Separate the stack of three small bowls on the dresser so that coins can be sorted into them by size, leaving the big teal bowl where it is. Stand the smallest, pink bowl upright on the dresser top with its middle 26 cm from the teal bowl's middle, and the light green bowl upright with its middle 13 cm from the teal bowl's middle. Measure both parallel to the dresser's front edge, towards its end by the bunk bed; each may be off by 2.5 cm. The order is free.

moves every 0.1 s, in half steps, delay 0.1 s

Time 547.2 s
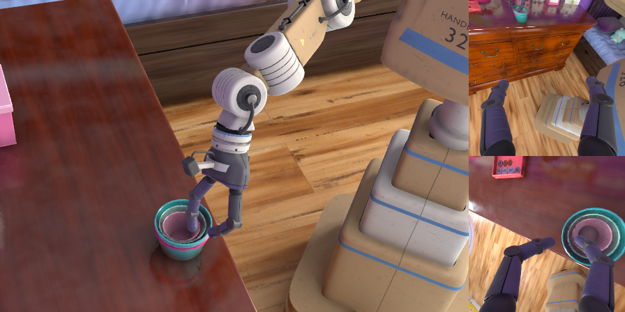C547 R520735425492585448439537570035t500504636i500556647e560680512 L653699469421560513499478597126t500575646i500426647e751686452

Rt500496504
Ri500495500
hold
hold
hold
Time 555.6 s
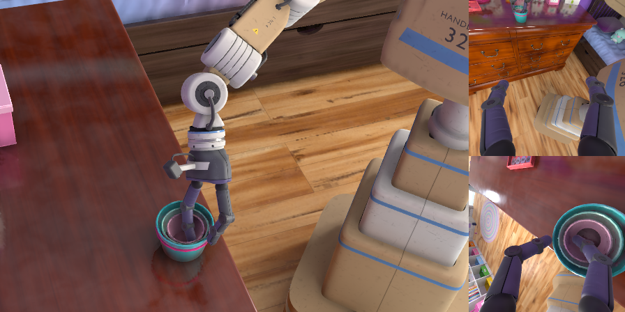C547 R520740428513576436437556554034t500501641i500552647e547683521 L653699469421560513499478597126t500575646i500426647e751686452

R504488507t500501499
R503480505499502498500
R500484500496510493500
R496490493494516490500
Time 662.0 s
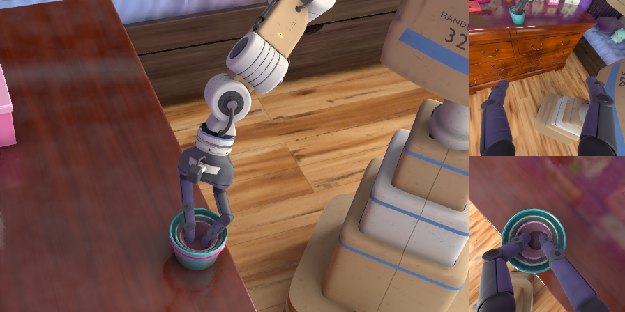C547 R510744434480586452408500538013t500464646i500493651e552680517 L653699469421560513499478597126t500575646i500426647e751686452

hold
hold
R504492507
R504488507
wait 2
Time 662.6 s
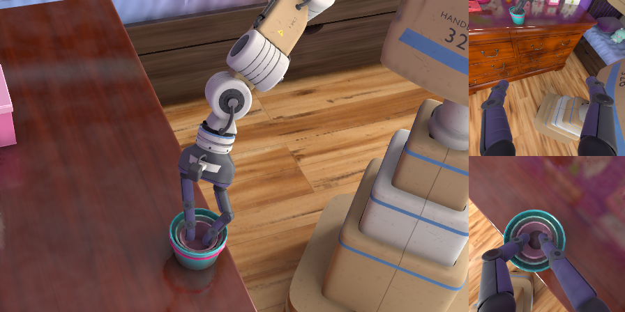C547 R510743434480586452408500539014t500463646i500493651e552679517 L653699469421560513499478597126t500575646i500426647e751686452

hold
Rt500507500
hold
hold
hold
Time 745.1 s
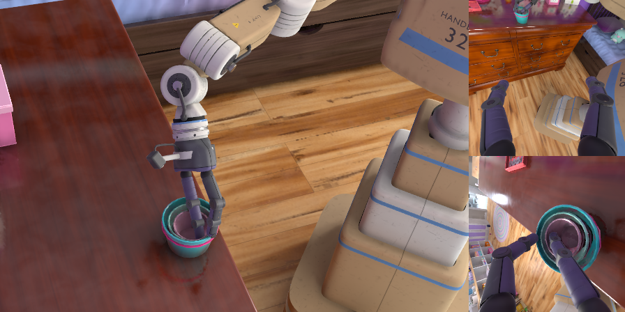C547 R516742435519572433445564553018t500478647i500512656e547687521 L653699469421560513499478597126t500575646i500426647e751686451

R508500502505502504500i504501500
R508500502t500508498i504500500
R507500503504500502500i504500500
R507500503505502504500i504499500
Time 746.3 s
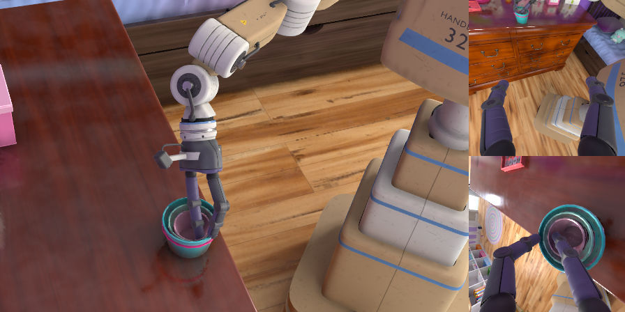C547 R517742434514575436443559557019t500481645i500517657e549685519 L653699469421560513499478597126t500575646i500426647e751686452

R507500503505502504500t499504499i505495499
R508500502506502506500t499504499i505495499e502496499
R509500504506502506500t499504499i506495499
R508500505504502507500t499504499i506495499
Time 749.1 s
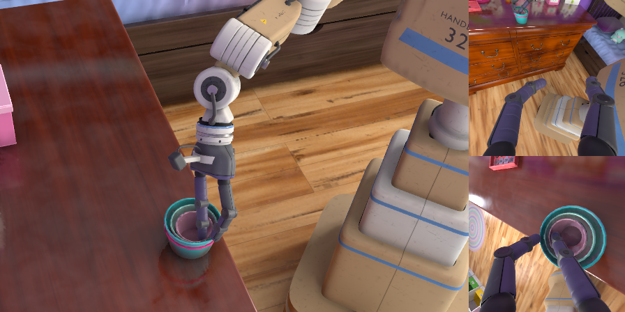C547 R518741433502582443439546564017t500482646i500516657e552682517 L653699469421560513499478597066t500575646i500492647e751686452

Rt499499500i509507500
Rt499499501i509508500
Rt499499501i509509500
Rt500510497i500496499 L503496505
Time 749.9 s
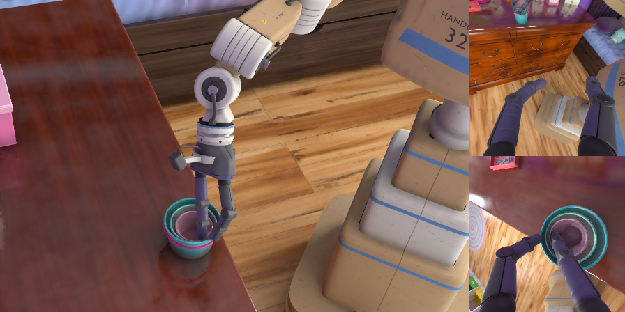C547 R518741433502582443439546564015t500484646i500516657e552682517 L653699470421560513499478597066t500575646i500492647e751686452

Ri499497499
Ri499497500
Ri499498500
Ri499498500
Ri499496499
Rt500506498i499495499
Ri498494499
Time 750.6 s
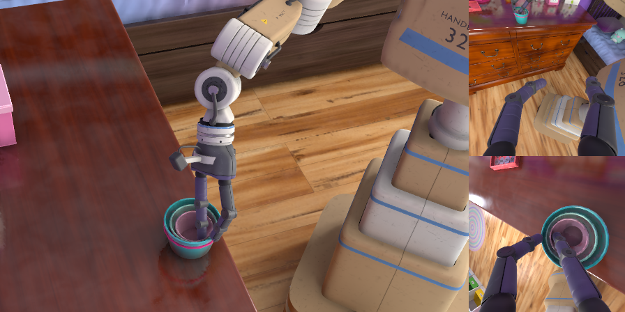C547 R518741432502582443439546564017t500485646i500518657e552682517 L653699469421560513499478597066t500575646i500492647e751686452

Ri498494499
Ri498494499
Ri498494499
Ri498494499
Ri498494499
Ri498494499
Ri498494499
Ri498494499
Ri498494499
Ri497494499
Ri497494499
Ri497494499
Ri497494499
Ri497494499 Li500512491
Rt500505498i497494499 Li500516487
Ri497494499 Li500514488
Ri497495499
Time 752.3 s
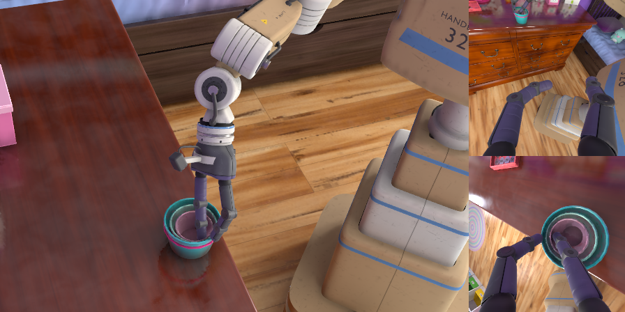C547 R518741432502582443439546564017t500485646i500518657e552682517 L653699470421560513499478597052t500575646i500506635e751686452

Ri497495499
Ri497495499
Ri497494499
Ri496494499
Ri496494499
Ri496494499
Ri496494499
Ri496494499
Ri496495499
Ri496495499 Li500508488
Ri496495499 Li500510483
Ri496494499 Li500508485
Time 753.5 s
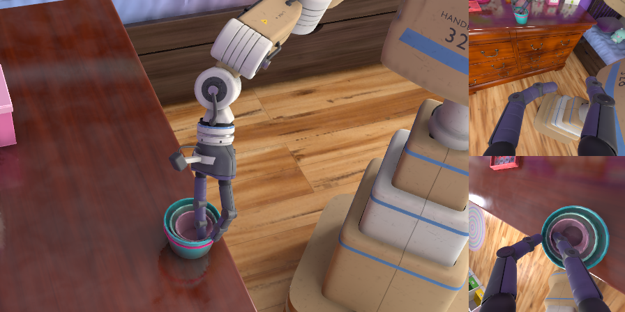C547 R518741432502582443439546564017t500485646i500519657e552682517 L653699470421560513499478597045t500574646i500513627e751686452

Ri496494499
Ri496494499
Ri495494499
Ri495494499
Ri495494499
Ri495494499
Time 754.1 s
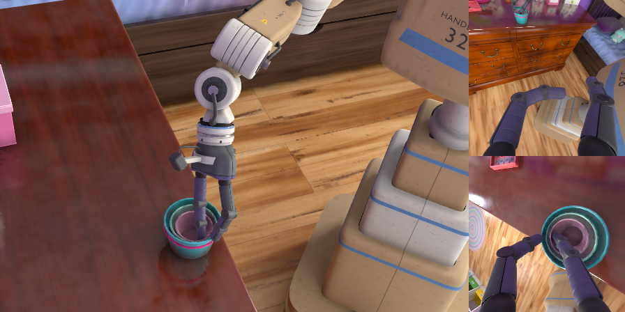C547 R518741432502582443439546564017t500485646i500519657e552682517 L653699469421560513499478597040t500575646i500518616e751686452

Ri495495499
Ri495495499
Ri495495499
Ri495495499
Ri495494499 Li500503487
Ri495494499 Li500504482
Ri495495499
Ri494495499 Li500501492
Rt501505498i494495499
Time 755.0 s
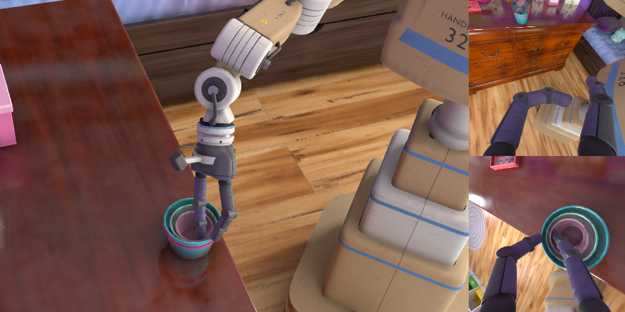C547 R518741432502582443439546564017t500485646i500519657e552682517 L653699470421560513499478597036t500575646i500522599e751686452

Rt501505498i494495499
Rt501505498i494495499
Rt501505498i494495500
Rt501505498i494495500
Rt501505498i494494499
Rt501505498i494494499
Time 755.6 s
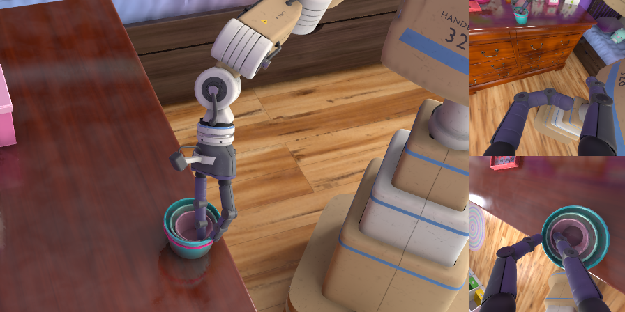C547 R518741432502582443439546564017t500485646i500518657e552682517 L653699470421560513499478597036t500575646i500522597e751686452

Rt501505498i494495499 L499496503
Rt501505498i494495499
Rt501505499i494495499
Rt501505499i493495499
Rt501505498i493495499
Rt501505498i493495499
Rt501505498i493494499
Rt501505498i493494499
Rt501505498i493494499
Rt501505498i493494499
Rt501505498i493494499
Rt501505498i493494499
Rt501505498i493494499 Li500500501
Rt501505498i493494499 Li500494517
Rt501505499i493494499 Li500473543
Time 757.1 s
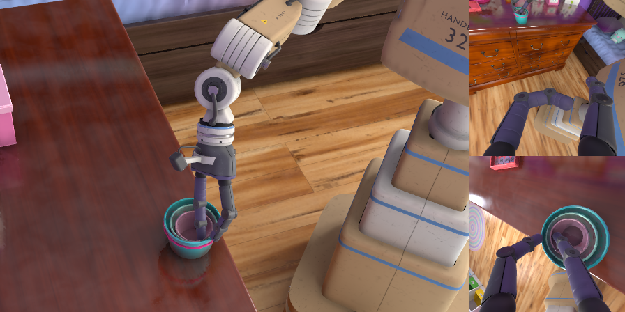C547 R518741432502582443439546564017t500485645i500519657e552682517 L653699469421560513499478597037t500575646i500521601e751686452

Rt501505499i492494499 Li500430550
Rt501505498i492494499 Li500417532
Rt501505498i492494499 Li500435509
Rt501505498i492494499 Li500461495
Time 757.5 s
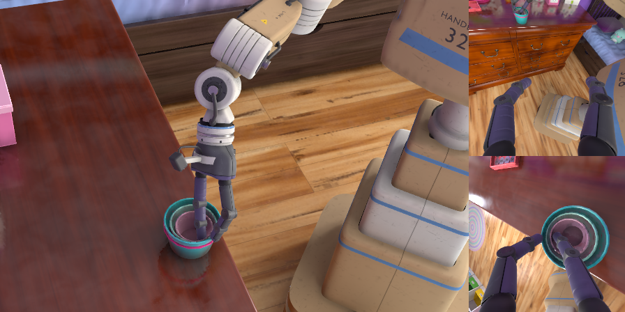C547 R518741432502582443439546564017t500485646i500519657e552682517 L653699469421560513499478597114t500575646i500444651e751686452

Rt501505498i492494499
Rt501505498i492494499
Rt501505498i492494499 Lt500493500i500505499
Rt501505498i492494499 Lt500487500i500511500
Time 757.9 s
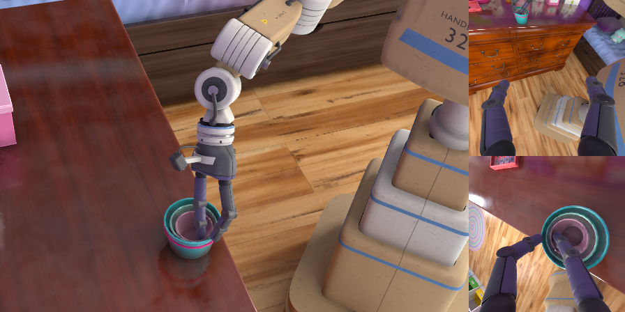C547 R518741432502582443439546564017t500485646i500519657e552682517 L653699469421560513499478597126t500573646i500428647e751686452

Rt501505498i492494499 Lt500487500i500511500
Rt501505498i492494499 Lt500491499i500511499
Rt501505498i492494499 Lt500494500i500511500
Rt501505499i491494499 Lt500495500i500511500
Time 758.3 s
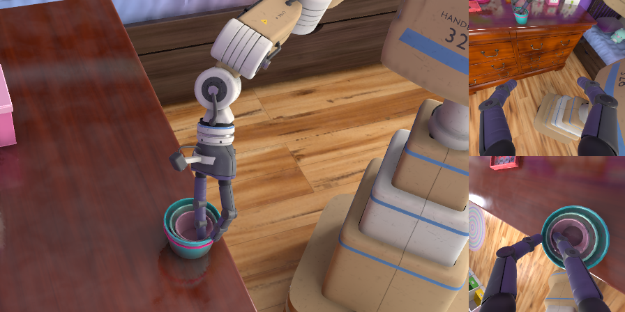C547 R518741432502582443439546564017t500485645i500519657e552682517 L653699469421560513499478597098t500558646i500444647e751686452

Rt501505499i491494499 Lt500495500i500512500
Rt501505498i491494499 Lt500494500i500511497
Rt501505498i491494499 Lt500493500i500511492
Rt501505498i491494499 Lt500492500
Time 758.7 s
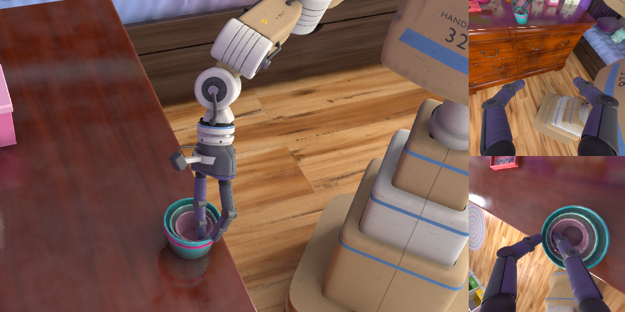C547 R518741432502582443439546564017t500485646i500519657e552682517 L653699469421560513499478597076t500551646i500459644e751686452

Rt501505498i491494499 Lt500492497i500505493
Rt501505498i491494499 Lt500492494i500503495
Rt501505498i491494499 Lt500492491
Rt501505498i491494499
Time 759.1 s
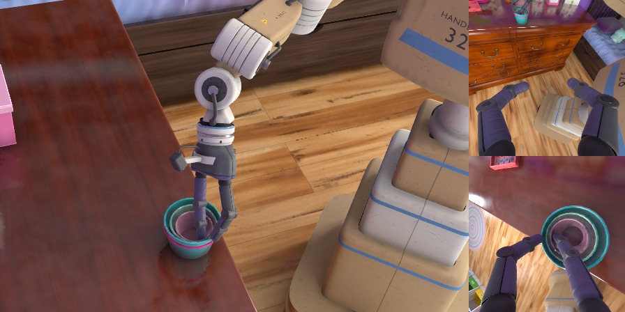C547 R518741432502582443439546564017t500485646i500519657e552682517 L653699469421560513499478597059t500540640i500464636e751686452

Rt501505498i491494499 Lt500496494
Rt501505498i491494499 Lt500497502i500506498
Rt501505498i491494499 Lt500502503i500500499
Rt501505499i490494499 Lt500500499i500501500
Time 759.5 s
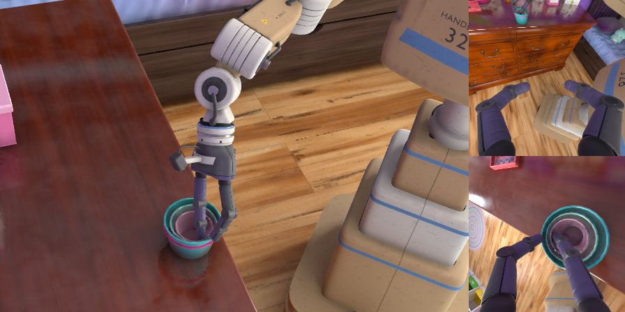C547 R518741432502582443439546564017t500485645i500519657e552682517 L653699469421560513499478597052t500536639i500467634e751686452

Rt501505499i490494499 Li500497501
Rt501505498i490494499
Rt501505498i490494499
Rt501505498i490494499 Lt500500499
Rt501505498i490494499
Rt501505498i490494499
Rt501505498i490494499
Rt501505498i490494499
Rt501505498i490494499
Rt501505498i490494499
Rt501505498i489494499
Rt501505499i489494499
Rt501505499i489494499
Rt501505498i489494499
Rt501505498i489494499
Rt501505498i489494499
Rt501505498i489494499
Rt501505498i489494499 Lt500497497i500505495
Rt501505498i489494499 Lt500496499i500505499
Rt501505498i489494499 Lt500488496i500517495
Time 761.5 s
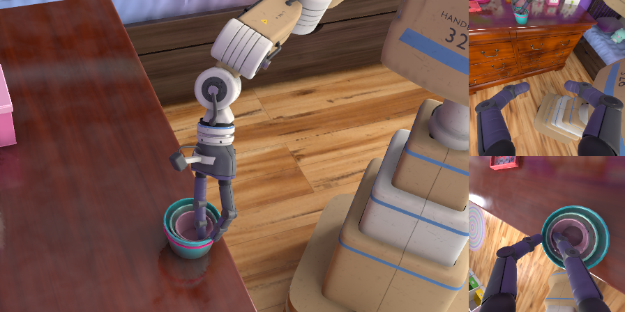C547 R518741432502582443439546564017t500485646i500519657e552682517 L653699469421560513499478597050t500534633i500468633e751686452

Rt501505498i489494499 Lt500497498i500501499
Rt501505498i489494499 Lt500494498i500513492
Rt501505498i488494499 Lt500504500i500494499
Rt501505499i488494499 Lt500503499
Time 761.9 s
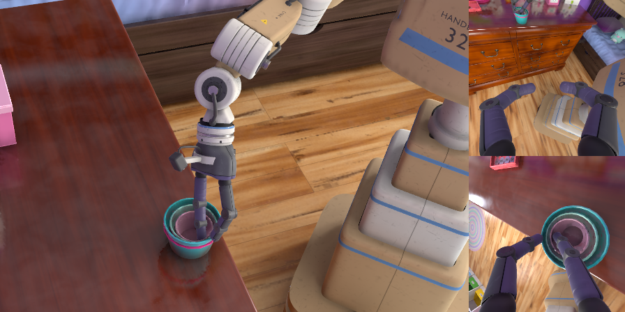C547 R518741432502582443439546564017t500485645i500519657e552682517 L653699469421560513499478597032t500527631i500478629e751686452

Rt501505499i488494499
Rt501505498i488494499
Rt501505498i488494499
Rt501505498i488494499
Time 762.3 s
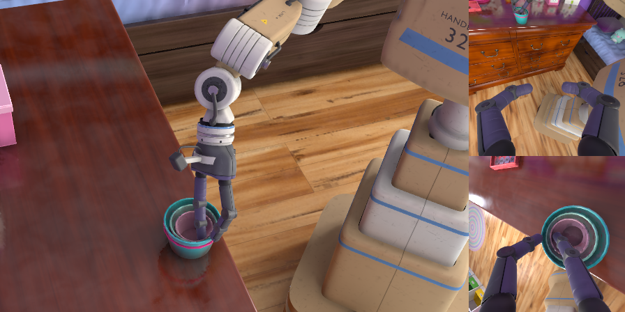C547 R518741432502582443439546564017t500485646i500519657e552682517 L653699469421560513499478597044t500531630i500470630e751686452

Rt501505498i488494499
Rt501505498i488494499
Rt501505498i488494499
Rt501505498i488494499
Rt501505498i488494499 Lt500497500
Rt501505498i487494499 Lt500494499i500505499
Rt501505498i487494499 Lt500498500i500501500
Rt501505499i487494499 Lt500495499i500507498
Rt501505499i487494499 Lt500501500i500501500
Rt501505498i487494499 Lt500497499i500506498
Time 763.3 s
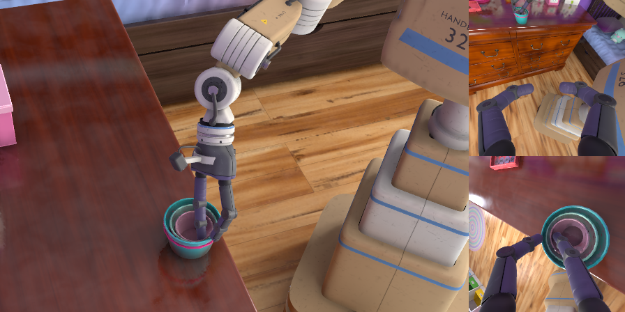C547 R518741432502582443439546564017t500485646i500519657e552682517 L653699469421560513499478597034t500525629i500474629e751686452

Rt501505498i487494498 Lt500502501i500499501
Rt501505498i487494498
Rt501505498i487494499 Li500497502
Rt502505498i487495499 Lt500495500i500504501
Rt502505498i487495499 Lt500494500
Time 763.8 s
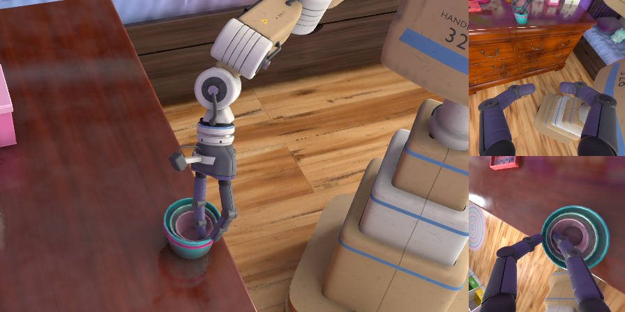C547 R518741432502582443439546564017t500485646i500518657e552682517 L653699469421560513499478597036t500527630i500474630e751686452

Rt502505498i487495499
Rt502505498i487495499 Lt500496498i500507497
Rt502505498i486495499 Lt500499500i500501500
Rt502505498i486495499 Lt500498499i500507498
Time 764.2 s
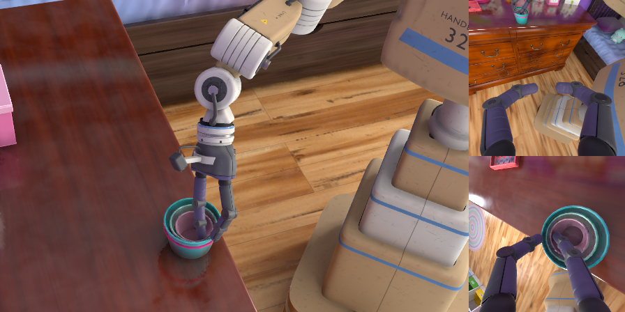C547 R518741432502582443439546564017t500485645i500518656e552682517 L653699469421560513499478597022t500520629i500481629e751686452

Rt502505499i486495499 Lt500502501i500499501
Rt502505499i486495499 Lt500501501i500498501
Rt502505498i486496499
Rt502505498i486496499
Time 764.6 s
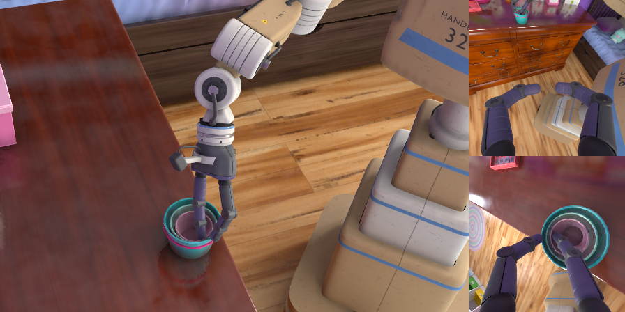C547 R518741432502582443439546564017t500485646i500518656e552682517 L653699470421560513499478597023t500521630i500481630e751686452

Rt502505498i486495499
Rt502505498i486495499 Lt500494500i500505500
Rt502505498i486495499
Rt502505498i486495499 Li500505500
Rt502505498i486496499 Lt500497500i500505500
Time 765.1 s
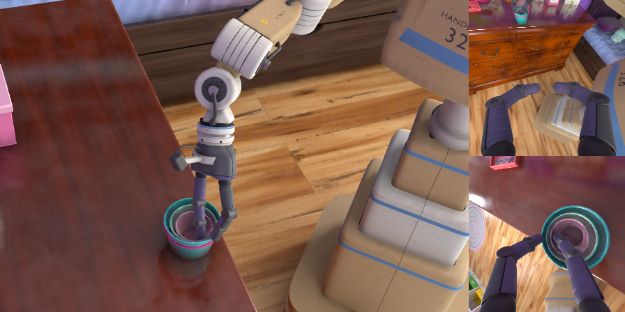C547 R518741432502582443439546564017t500486645i500519656e552682517 L653699469421560513499478597015t500516630i500484630e751686452

Rt502505498i486496499 Li500505500
Rt502505498i485496499 Lt500497500i500505500
Rt502505498i485495499 Lt500497500i500505500
Rt502505498i485495499 Lt500496500i500505500
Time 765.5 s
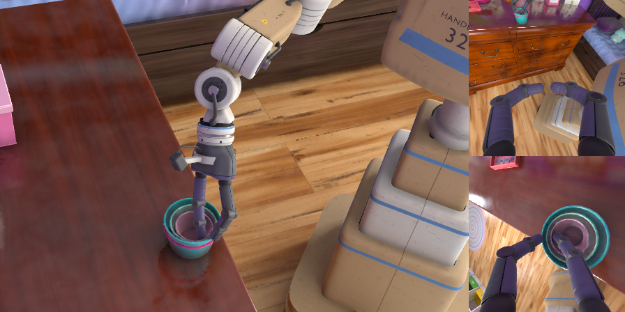C547 R518741432502582443439546564017t500486645i500519656e552682517 L653699469421560513499478597007t500513630i500489630e751686452

Rt502505498i485496500 Lt500496500i500505500
Rt502505498i485496500 Lt500496500i500504500
Rt502505498i485495499 Lt500496500i500503500
Rt502505499i485495499 Lt500500499i500501499
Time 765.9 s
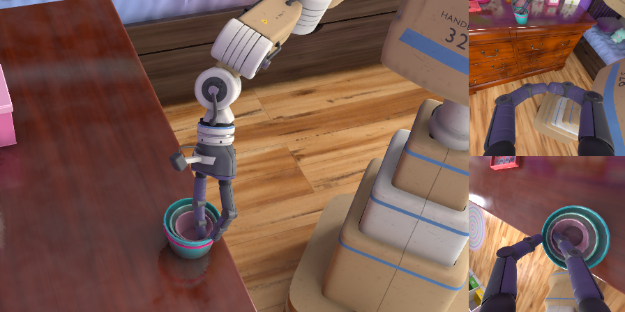C547 R518741432502582443439546564017t500486645i500519656e552682517 L653699469421560513499478597000t500508631i500494631e751686452

Rt502505499i485496499 Lt500498498i500504498
Rt502505498i485496499
Rt502505498i485496499 Li500504498
Rt502505498i485496499
Rt502505498i485496499
R502500508501502502500t502505498i484496499
Rt502505498i484496499
R502500508501502502500t502505498i484496500
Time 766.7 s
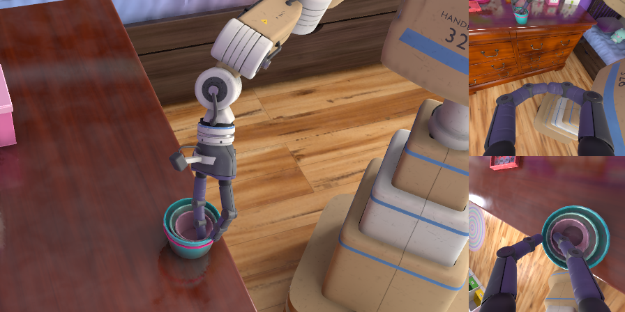C547 R519741432501582443439545565017t500486645i500519656e552682516 L653699469421560513499478597000t500508630i500495630e751686452

R502500508t502505498i484496500
R502498508501500502500t502505498i484496499 Lt500499499
R502498508502500503500t502505498i484496499
Rt502505499i484496499 Li500503498
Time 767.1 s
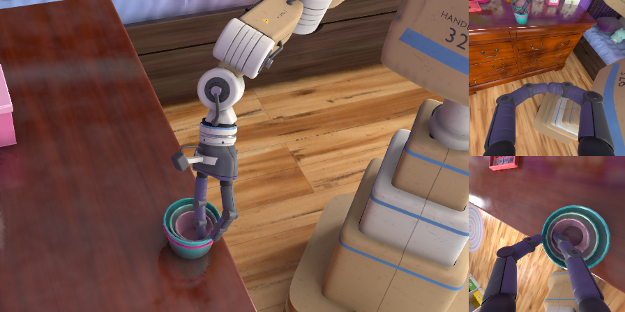C547 R519741432500583444438544565016t500486645i500519656e553682516 L653699469421560513499478597000t500508630i500495630e751686452

R504498507501502502500t502505499i484496499e511504491
R504498507501502502500t502505498i484496499
Rt502504498i484496499
R504498507501500502500t502504498i483496499 Li500502499
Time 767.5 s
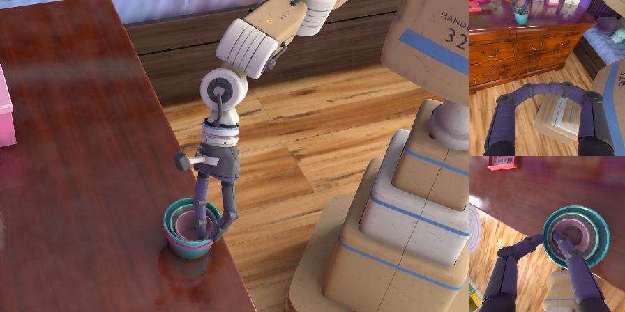C547 R519740432498583445438542566016t500487645i500519656e554682515 L653699469421560513499478597000t500509630i500495630e751686452

R504498507502502503500t502504499i483496499
Rt502504499i483497500
R504498507501500502500t502504499i483497500
R504498507501500502500t502504498i483496499e497500502
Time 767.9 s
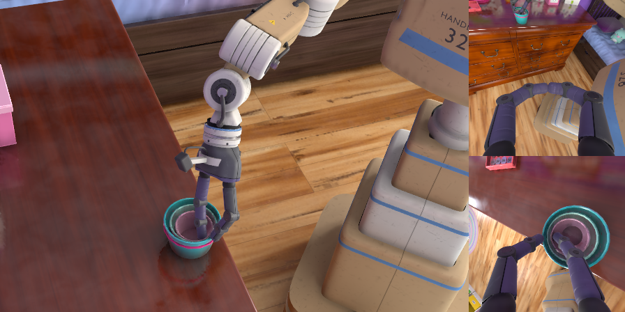C547 R519740432496584446438541567016t500487645i500519656e555681515 L653699469421560513499478597000t500509630i500495630e751686452

R504498507t502504498i483496499e492498507
R504498507501502502500t502504498i483497499e493498504 Lt500499499
Rt502503499i483497499
R504496507501500502500t502503499i483497500
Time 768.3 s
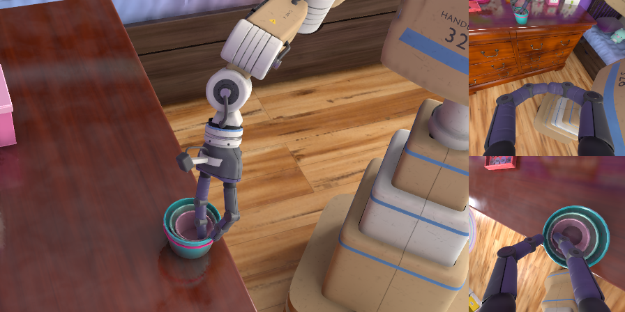C547 R519740432495585447438539568015t500488645i500519656e553680516 L653699470421560513499478597000t500509630i500495630e751686452

R504496507501500502500t502503499i482497500
R506498506501500502500t502503499i482497500
R504498507502502503500t502503499i482497499
R504498507t502502499i482498499
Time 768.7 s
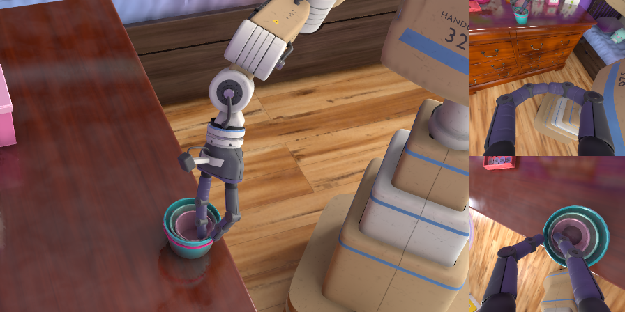C547 R519740432493585448437537568015t500488645i500519656e555680515 L653699469421560513499478597000t500509630i500495630e751686452

R504498507501500502500t502502499i482498499
R504498507501500502500t502502499i482498500
Rt502502499i482498500
R506496506499502503500t502502499i482497500
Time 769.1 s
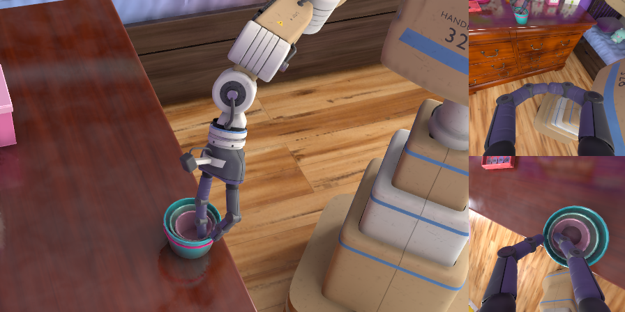C547 R519740432492585449437535569015t500488645i500520656e555680515 L653699469421560513499478597000t500509630i500495630e751686452

Rt502502499i481497499
R504498507501500502500t500505499i500492500
Rt500507498
R504498507t500506498i500493500
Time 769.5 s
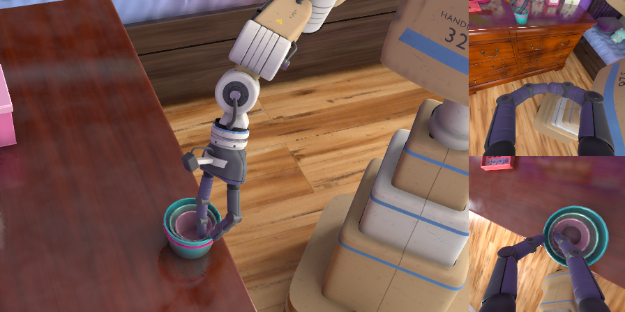C547 R519740432490586449437534570013t500490644i500519657e556680515 L653699470421560513499478597000t500509630i500495630e751686452

hold
R504500507501500502500t500503499i499494499
R506500506507504512500i499494499
R509498504512508521500i499494499
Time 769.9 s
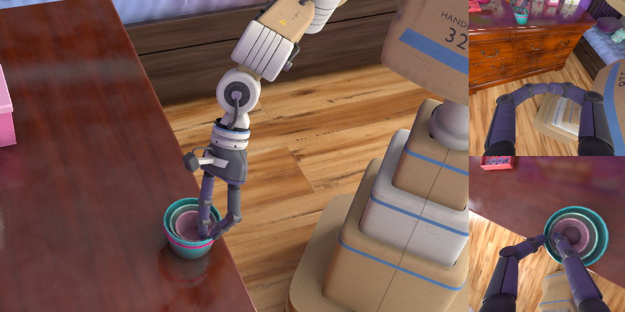C547 R519740432489586450437532570011t500491644i500518657e557679514 L653699470421560513499478597000t500509630i500495630e751686452

R509496504513508522500i499495499
R508496505511506519500i498495499
R508496505510504517500i498496499
R506498506509504515500t500502500i498496500
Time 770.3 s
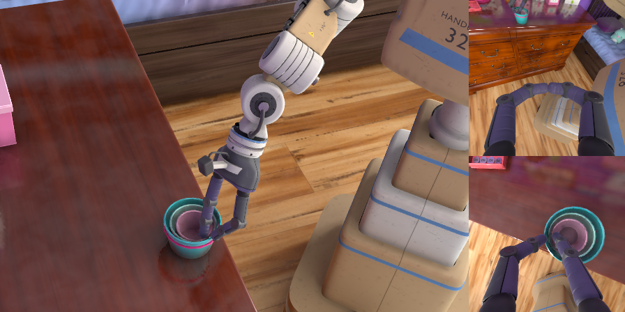C547 R520740431473587459437516576009t500492644i500517657e566680509 L653699469421560513499477597000t500509630i500495630e751686452

R504496507505504509500t500501500i498497500
R504498507i497497500
Ri497497499
Rt500506498i500495499
